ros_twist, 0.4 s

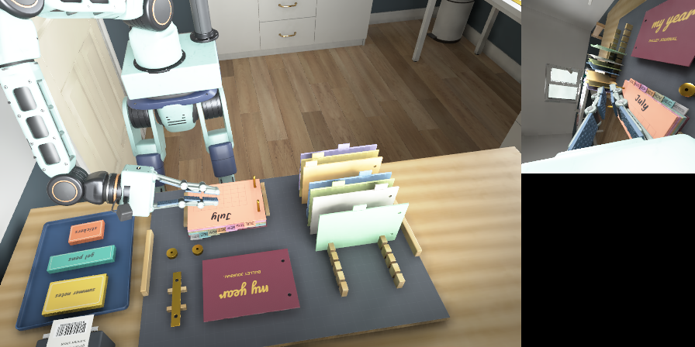R 493 98 148, 4 95 -30, 50 -28 -82, 12. Base. Camera 1020 153 745, -69 8 -72, 16 99 -5

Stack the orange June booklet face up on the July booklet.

twist: {linear: {x: -0.048, y: 0.186, z: 0.017}, angular: {x: -0.01, y: -1.10, z: 0.33}}
gripper: {position: 0.012}
cmd_vel: {linear: {x: 0.000, y: 0.000}, angular: {z: 0.000}}
